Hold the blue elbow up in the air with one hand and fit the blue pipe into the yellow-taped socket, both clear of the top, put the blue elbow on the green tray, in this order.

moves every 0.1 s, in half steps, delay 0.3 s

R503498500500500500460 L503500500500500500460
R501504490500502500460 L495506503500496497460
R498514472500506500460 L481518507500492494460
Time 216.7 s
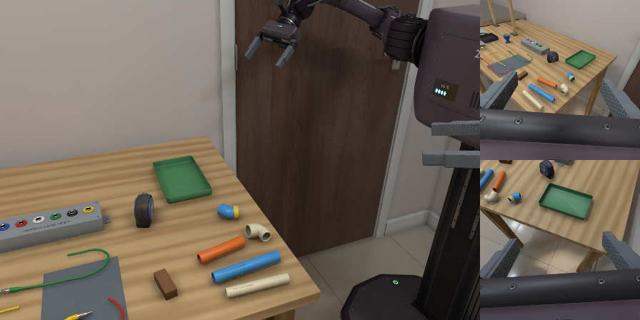C529 R514575545445565447427494568110e620557596 L571566390414523547548502588110e690594365

R494526449500510497500 L463532512499486492500
R491538428500514497460 L443548516501480487460
R490544417500516497466 L435558520500478484464
R490544414500516497500 L435560520500476484500e445480468
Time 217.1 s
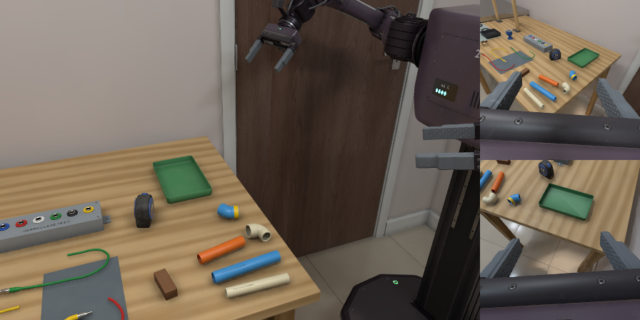C529 R513579538444566450430495571090e619558596 L566570392413527541543500590085e689591363

R492544416500516497500 L435560520500476484500e422514482
R492546416500516497500 L433562521499478486500e409540500
R492546413500514497500 L432564523499478486500
R492548413500514497500 L434564524500478484500
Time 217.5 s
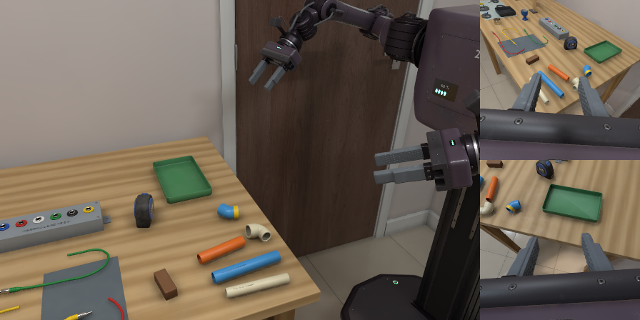C529 R510588522440567456438496579056e612557596 L552582395411536528528496596049e682586357

R490548414500516497500 L434564524500478484500
R489548416500516497500 L434564524499478486500
R489548416500514497500 L435566523500478484500
R490550414501514496500 L436566521500476484500
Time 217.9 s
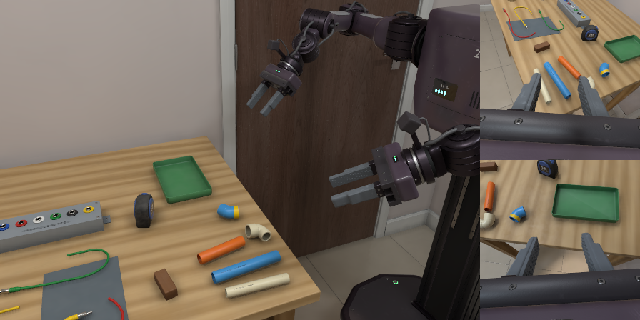C529 R508599502437569464448498585056e590553594 L537596400412547513511494599049e661596359

R490550414501516496500 L437566520500476484500
R489552416500516497500e394510393 L439568518499476483500
R489552419500518497500e409510385 L443566516499474483500
R488552420500520497500 L447564515500472482500
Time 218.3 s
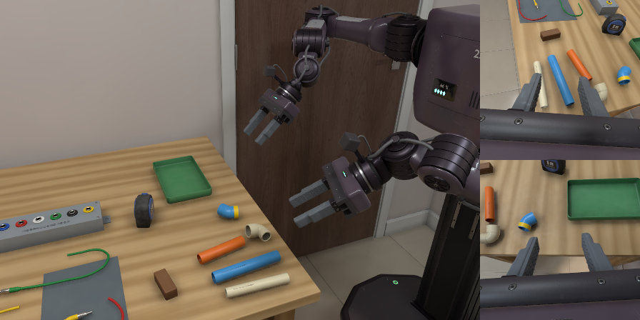C529 R504612481435571472460499592056e555555575 L519613405419558496491493599049e639604370

R489560421501522496500 L455560511500472482500
R487564430502524494500 L468556506500472482500
R488556447500522494500 L477542501500476484500
R491542471500520497500 L490528499501484490500
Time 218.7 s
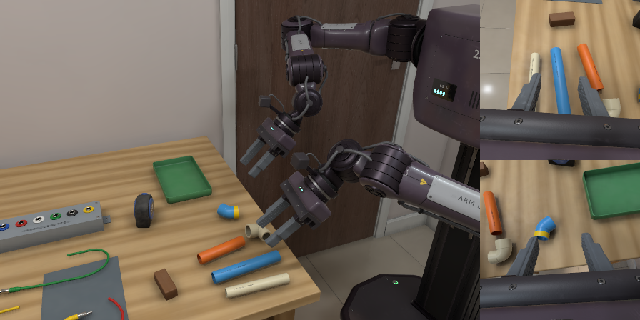C529 R501625463434573483474500597056e538559548 L507628408431569480470497595049e623605381

R495522490500514497500 L500514500501490493500
hold
R503498500 L502498501
R503498500
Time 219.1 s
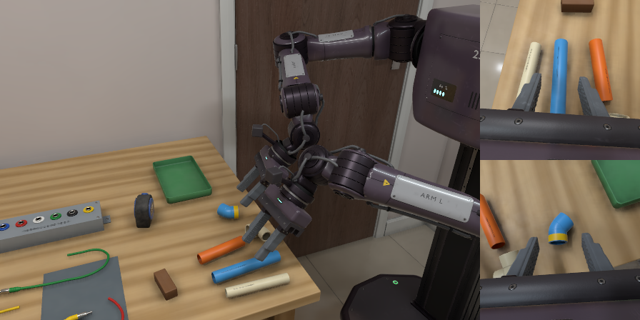C529 R498635455435575492488500599056e535564533 L504636408440575472457499591049e617604386

hold
hold
hold
R504496501 L506496500
hold
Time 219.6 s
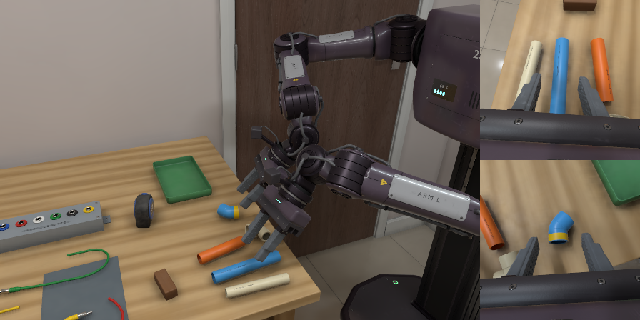C529 R498636455435576493489500599056e535564532 L503636408441576472456500590049e616604388

R504496498
hold
hold
R497512497 L496512499
R491528495 L490528496499500502500
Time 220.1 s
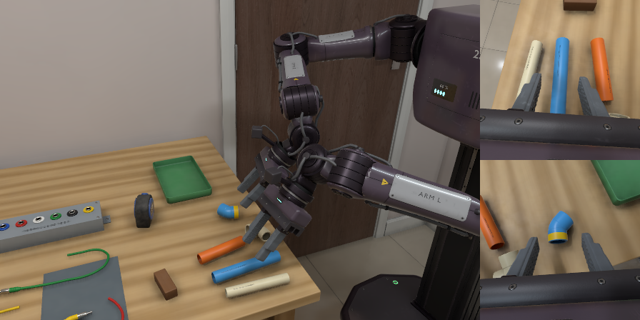C529 R498635455435576493489500599056e535564532 L504636408441576472457500590049e616604388

R487538494500500503500 L486536495
R487540494 L486540495
R490530496 L490532496
R496520499 L495520496
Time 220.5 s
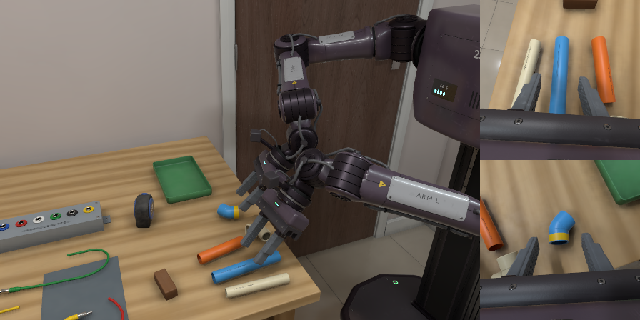C529 R497638454435576493489500599056e535566532 L502639407441575471456500590049e615603387

R498508499 L500508497
R501502498
hold
R503498500500500500460 L503498500500500500460
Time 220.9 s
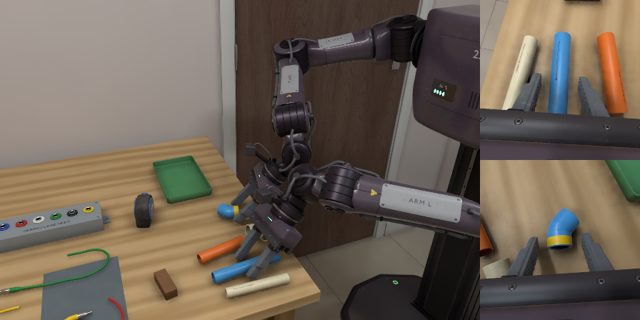C529 R494646454434575493489500599056e535568531 L499646406441575471456500590049e614602387

R503498500500500500460 L503498500500500500460
R503496500500500500460 L503498500500500500460
hold
R503498500500500500460 L503498500500500500460
R503498500500500500464 L503498500500500500468
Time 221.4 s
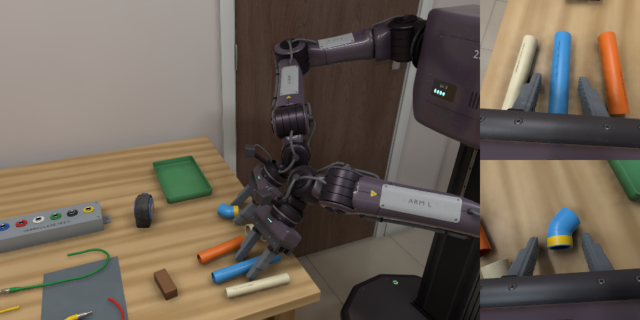C529 R494646453434575493489500599056e535568531 L499646406441575471457500590049e614602387

hold
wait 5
R501488498500492500500 L503484503502508501500
R503476497498484499500 L503468505502516501500
R504472495495476496500 L505460507503526500500e508506497
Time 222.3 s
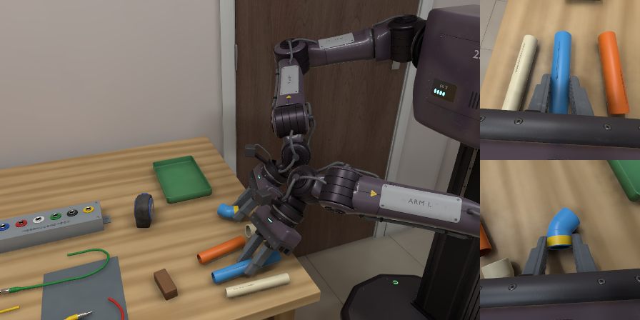C529 R494646453434575493489500599031e535568531 L499646406441575471457500590024e614602387

R505474491494468492500 L506460511504534498500
R504474490492466491500 L509460514507536498500
R504476490488468489500 L510456516511534496500
R506478490486470485500 L511456518514532493500
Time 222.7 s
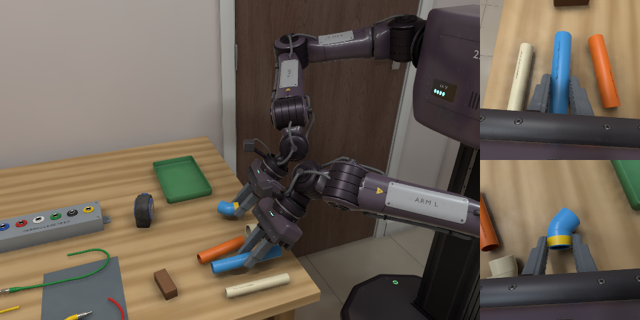C529 R494642453438576482475502597031e536564540 L500640408437576482471499596024e616603385

R506476490485476481500 L513454522518530492500
R506478490481484476500 L514454523525522490500
R505480491481492473500e505492515 L519452524530514487500
R505480491480500472500e502490504 L521452524530506484500
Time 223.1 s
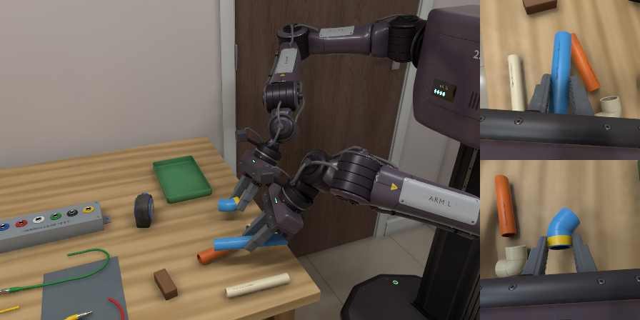C529 R495638451450579464455512589031e539561548 L501632411437578502494492599024e616602385

R504480490481506470500e500498500 L519454524530496481500e466456499
R505482488484510470500 L517454526530488481500e473448482
R505482491485514471500 L518454521529484483500e482442466
R505484491487516473500 L520456523527482481500e488442463
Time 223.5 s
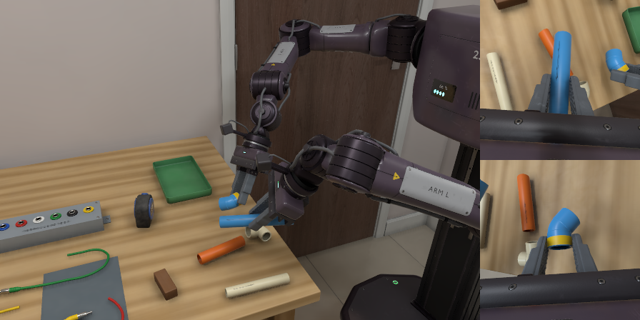C529 R496633448471581448456537582031e541559553 L505620417447580528503469595024e607595387

R504484490487516473500 L520458523526480480500e490446470
R504484490487518473500 L517462523524480481500e490454478
R504486490488518474500 L514462523523480483500e492462485
R504486490488520474500 L514466523523478483500e491466489
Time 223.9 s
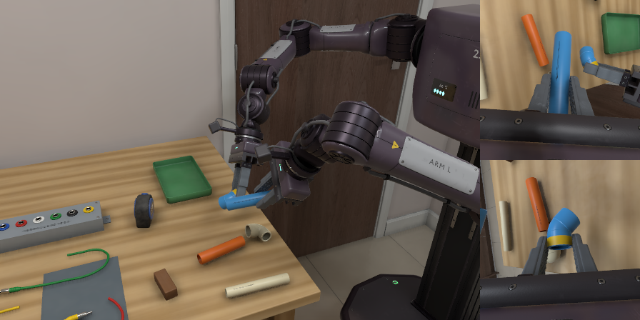C529 R496629446484580442475554580031e541560553 L508611423454580539485450585024e605584380

R504486490488520474500 L513470525523478483500e494468489
R504488490490520475500 L511472523521478482500e495468490
R505488491491520474500 L510474522521476482500e497472492
R505488491490520472500 L508478521521476482500e499476492
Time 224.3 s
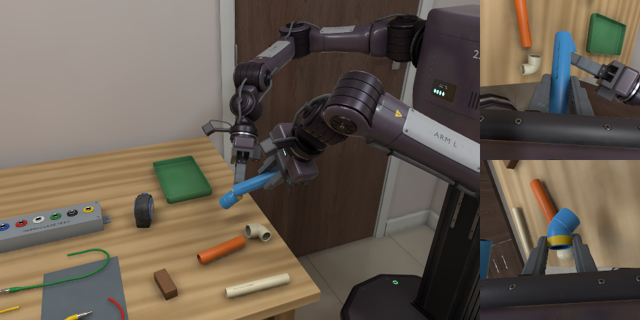C529 R496627444491576436500564577031e541561553 L511603428458578546464439571024e604577376

R505488491490522475500 L508482521521478482500e499476492
R506488490490522475500 L506486521521476482500e502480491
R506490490491520474500 L504488520521476482500e502480491
R505488491491520474500 L503490518521478482500e504482493
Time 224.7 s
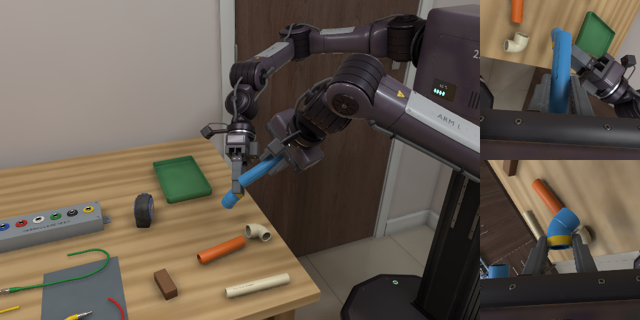C529 R497624442497573431525567570031e541563552 L512598433460576551444436552024e604571374

R505488491488522474500 L501492514521476482500e502486494
R505490491488522474500 L499496513520476483500e501498498
R507490492491520474500 L500498516522478484500
R507490492491520476500 L498500514522478484500
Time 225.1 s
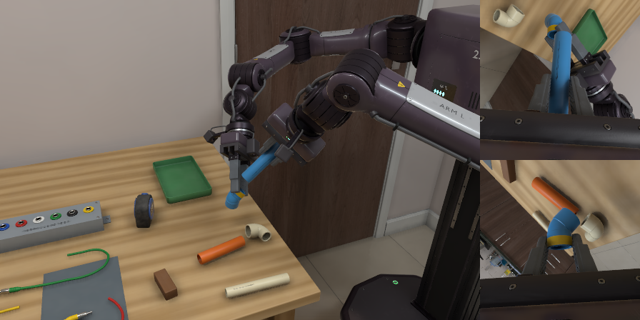C529 R497622440499568427550564559031e541565553 L512596438461573557427438529024e605567372

R507492492492518479500 L498500511519480485500
R507492495493514483500 L498502509513484488500
R507492495495510488500 L498504509511488491500
R507494495497506492500 L499504507507494495500
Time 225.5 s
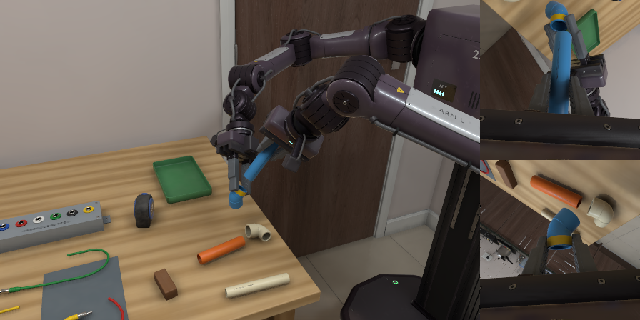C529 R498620438500563422570556545031e543568554 L511597441460568561416446505024e605571373

R504494495498504496500 L498504506504498498500
R504494495 L499502504501498498500
R505496497 L500502503
L502500501
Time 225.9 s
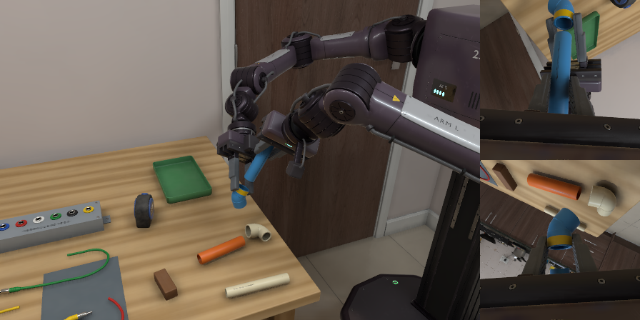C529 R499619437500560420578551538031e543569555 L510598443459566563413451495024e605572374

hold
hold
hold
hold
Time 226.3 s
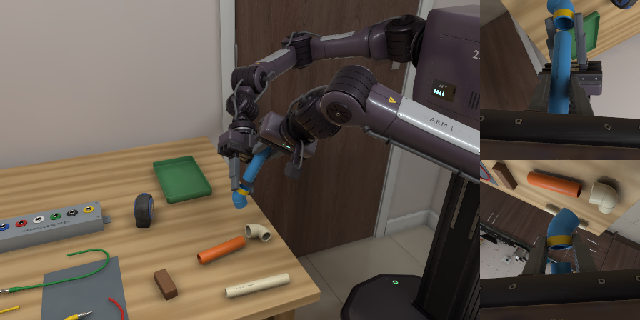C529 R499619437499560420578550537031e543569555 L509598443459566563413451495024e604572375

hold
L504498498
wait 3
L498510499499500502500
L493520496497498500500
L493520496
L495512496
L498510496
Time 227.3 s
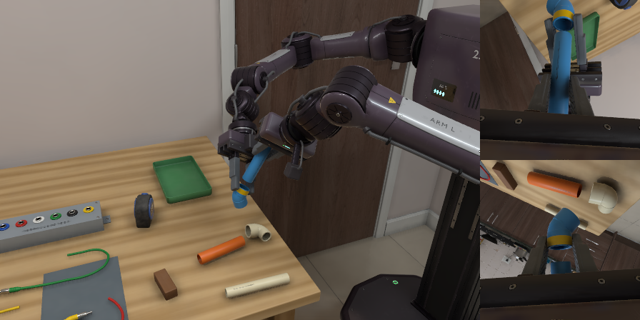C529 R499619437499560420578550537031e543569555 L509600443459567562413451495024e604573375

R506496500 L498510496
R507490501 L495512496
R509482502498502499500 L494516495500498500500
R513478501493510496500 L494518495505488504500
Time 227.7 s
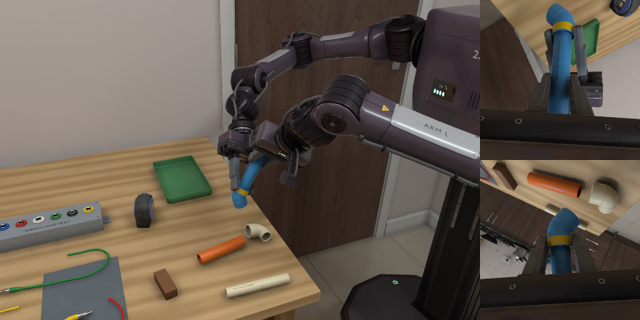C529 R499619437499560420578550537031e543569555 L507603442459567562413451494024e604573375

R513480501487518497500 L494516495509478505500
R514476496483522495500 L494514492512472505500
R511476496481524494500 L494514492512468505500
R511480496481524494500 L495516493510468506500
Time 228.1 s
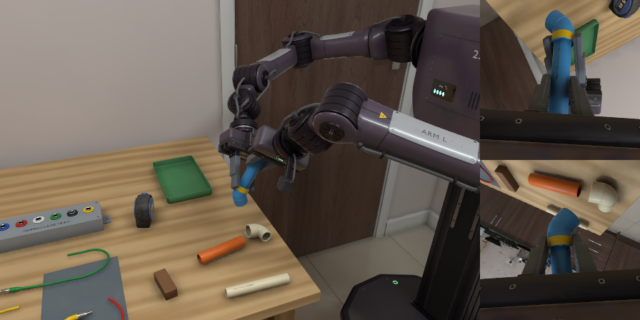C529 R499618438496560420580550533031e544569557 L506605442457565563413451491024e605576375

R508478497478524494500 L494516492512470508500
R510478495478524494500 L494516492513470506500
R511476496483522495500 L494516492512472505500
R512478495493500499500 L495516490499492502500
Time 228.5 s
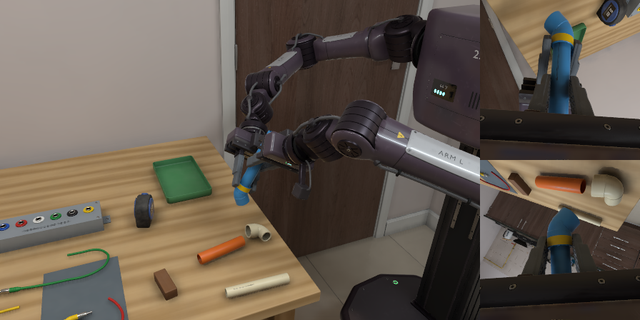C529 R500618438481551416587549510031e549572563 L506605442441556558420450468024e614587372

R512478495506478502500 L495516490487516497500
R513482498514466505500 L494518492480528493500
R511484499513464506500 L497518492477528493500
R510488498507474504500 L502512491481516494500
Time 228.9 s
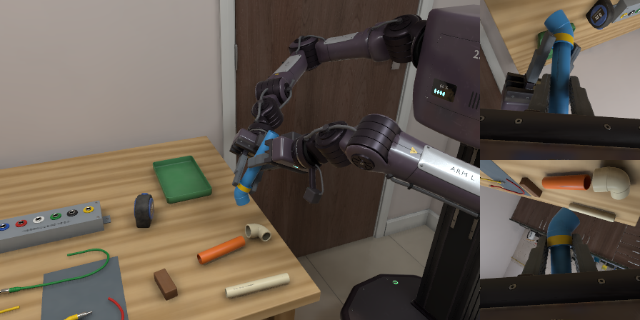C529 R500617438473546415588548498031e550573565 L506605442434551556425450457024e616590372

R507492498 L505504491
R506496500 L508498494
R502500501502498501500 L508496497
R497502503 L507496498
